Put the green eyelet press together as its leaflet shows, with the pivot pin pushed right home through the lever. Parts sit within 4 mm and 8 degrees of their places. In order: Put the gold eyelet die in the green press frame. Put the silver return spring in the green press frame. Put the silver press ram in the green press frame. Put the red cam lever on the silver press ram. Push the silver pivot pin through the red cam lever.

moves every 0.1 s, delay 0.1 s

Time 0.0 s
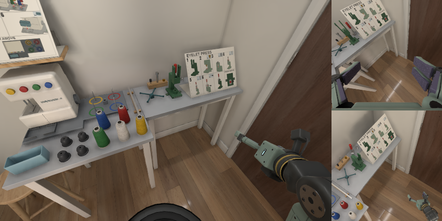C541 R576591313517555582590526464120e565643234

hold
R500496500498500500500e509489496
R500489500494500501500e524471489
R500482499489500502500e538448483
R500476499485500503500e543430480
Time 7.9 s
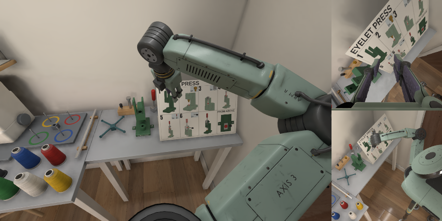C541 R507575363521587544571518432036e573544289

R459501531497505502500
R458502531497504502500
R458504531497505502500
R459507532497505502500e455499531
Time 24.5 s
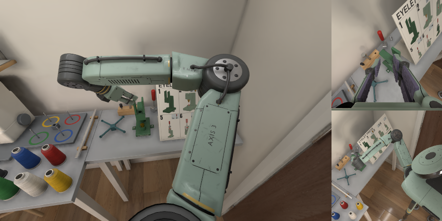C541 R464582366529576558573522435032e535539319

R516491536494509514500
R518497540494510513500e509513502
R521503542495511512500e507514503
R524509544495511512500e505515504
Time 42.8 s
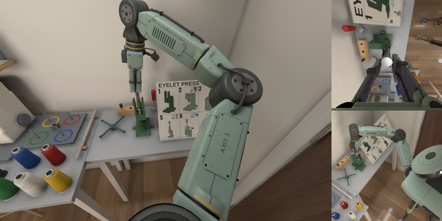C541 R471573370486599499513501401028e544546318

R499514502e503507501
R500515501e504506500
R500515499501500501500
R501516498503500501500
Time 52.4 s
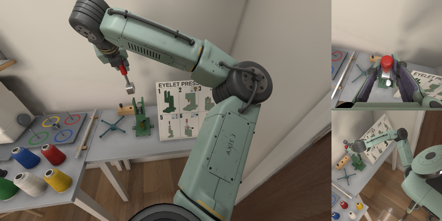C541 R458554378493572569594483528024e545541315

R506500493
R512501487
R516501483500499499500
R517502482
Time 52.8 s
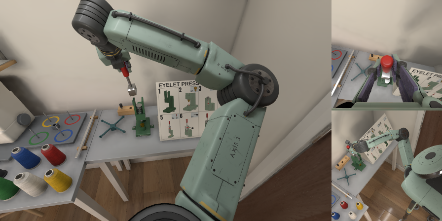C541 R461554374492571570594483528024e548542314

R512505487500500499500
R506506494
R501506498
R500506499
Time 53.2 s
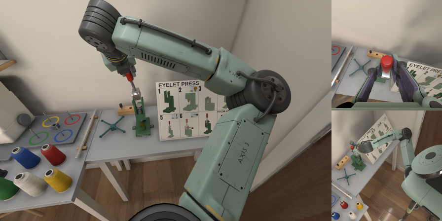C541 R466557370493571570594482529024e553544311

R499503500
R498500500
R498499499
R498500499
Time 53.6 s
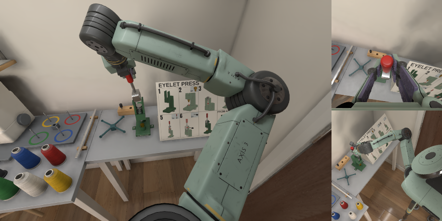C541 R465558370493572570594482529024e553545311

R499501499
R500503499500500501500
R506506500499500507500
R512508501498499512500e522523493
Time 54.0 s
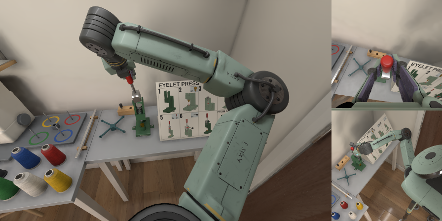C541 R465560370493571570594482528024e553545311

R513510502498499513500
R511511501499500510500
R506510500
R502507500
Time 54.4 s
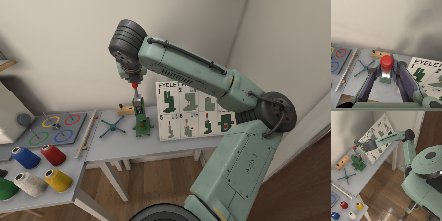C541 R470565371480571568596499529024e562556308

R501505500
R501504500
hold
hold
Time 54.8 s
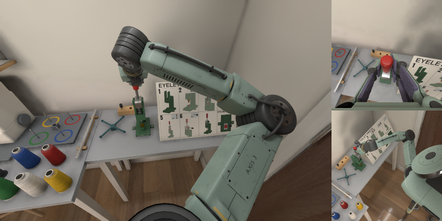C541 R470567371481571568596498529024e563558308

hold
R500497499
R500496498
R500496498
R500498498500500501500
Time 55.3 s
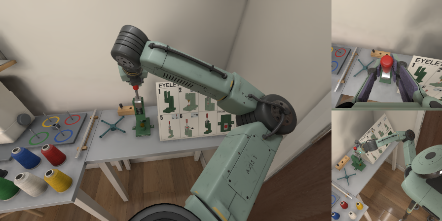C541 R471567370481571568596498529024e563558308

R500500499
R501502500
R500502500
R500500499
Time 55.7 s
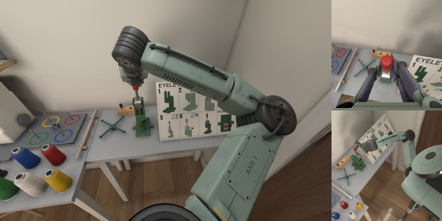C541 R471567370480571568596499529024e564558308

hold
hold
R500500500500500500520
hold
hold
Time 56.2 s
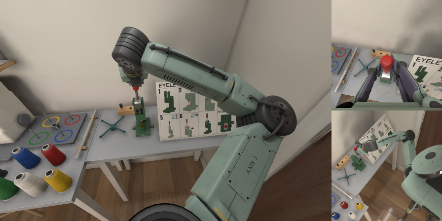C541 R471567370480571568596499529025e564559308

hold
hold
hold
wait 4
R502493493500500500490
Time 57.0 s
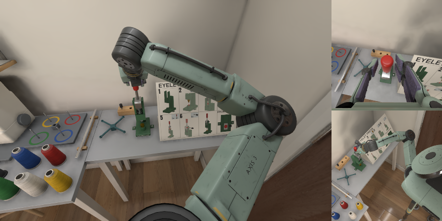C541 R471567370480571568596499529044e564559308

R504485486
R505480481500501499500
R504482479
R500492480500503500500e500486493
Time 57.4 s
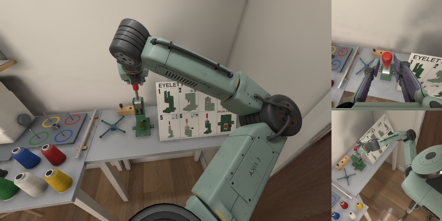C541 R472562365481571568596499528034e564556306

R497503482500506500500
R492513482500509500500
R488519483500510500500
R485524491501510500500
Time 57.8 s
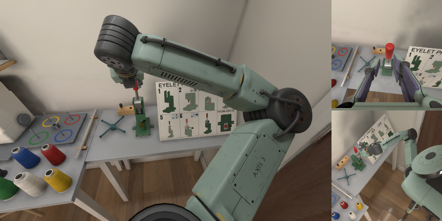C541 R471562357487570570598499520034e563550305

R481528501502509500500
R478533512502508500500
R475535520502507501500
R474535526503506501500
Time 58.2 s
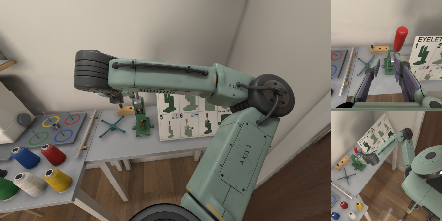C541 R463574356497569573600498506034e554546311

R475534528503505500500
R475534531503505500500e469507521
R476532532504504501500
R476532533504503501500
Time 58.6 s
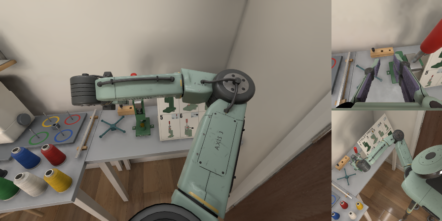C541 R452589368503566575600498497034e540548321

R476532533503503500500
R476532534503503500500
R477531533504503501500
R477531532504503501500
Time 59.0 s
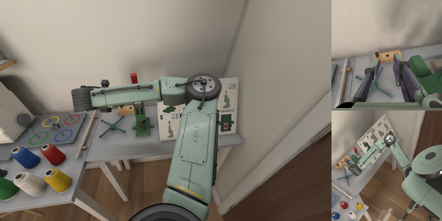C541 R442603383508562578600499491034e527555329

R478530531503502500500
R483522524502501500500
R489514516502501500500
R495506507
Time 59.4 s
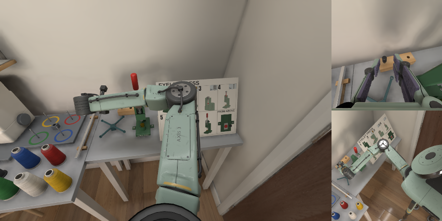C541 R433615395511558581599499487034e514564333

R499502502
hold
hold
hold
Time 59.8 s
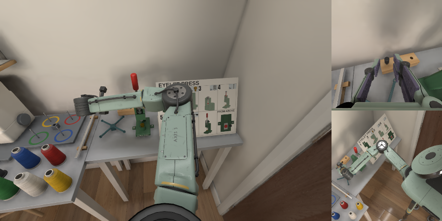C541 R431617397511557581599499487034e512566334

R501506506
R503513512e499505501
R503517516500500501500e500507501
R502515516
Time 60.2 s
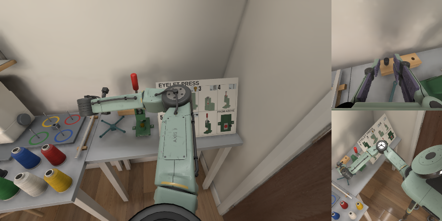C541 R432620400511558581599499487034e512567334

R502512514
R501508511
R501504506
hold
